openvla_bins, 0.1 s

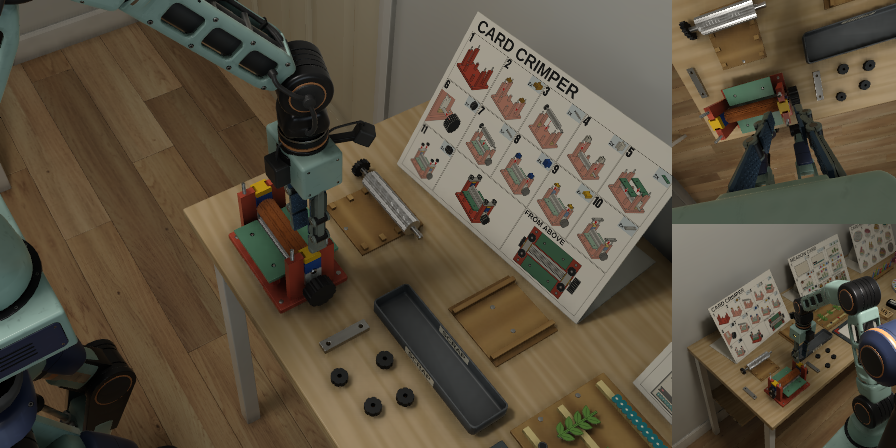R -40 5 1195, 0 62 78, 53 66 -53, 37. Base. Camera 1104, 1 -62 -78

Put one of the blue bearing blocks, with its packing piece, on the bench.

128 130 131 128 128 128 69 128 128 128
